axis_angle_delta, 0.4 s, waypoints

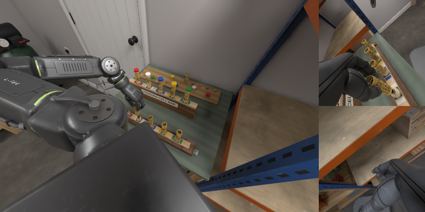R 263 -329 105, -14 87 -48, 76 -21 -61, 81, tips 13 -10 103, 18 89 104, 3 90 105, -11 90 102, -24 88 86. L 207 395 144, 0 0 -100, -46 89 0, 17, tips 12 -24 104, 20 -53 106, 5 -55 105, -9 -36 48, -18 -35 43. Base. Head 53 53. Camera 94 60 594, 36 49 -80, 80 -60 0

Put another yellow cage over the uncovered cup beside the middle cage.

right position: 0.0 0.0 0.0
left position: -0.1 0.0 -1.1; rotation: 0.78 0.61 0.11 0.2; gripper: 0.3; thumb: 0.2 -0.9 -0.2; index: -0.1 0.6 -0.1; middle: 0.0 0.2 -0.1; ring: 0.0 0.0 0.0; little: 0.0 0.0 0.1
base: 0.0 0.0 0.0
